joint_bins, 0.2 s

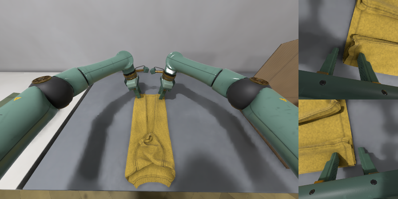R joints 99 12 -87 52 123 -96 -22, 664 -69 18, -1 23 -97, 100 0 -1, 42. L joints 100 11 -88 49 125 -94 -25, 671 62 21, 0 -25 -97, -100 0 0, 42. Torso joints 190. Base. Head 0 45. Camera 217 0 424, 71 0 -71, 0 -100 0

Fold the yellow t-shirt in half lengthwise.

128 128 128 128 128 128 128 98 128 128 128 128 128 128 128 97 128 128 128 128 128 128
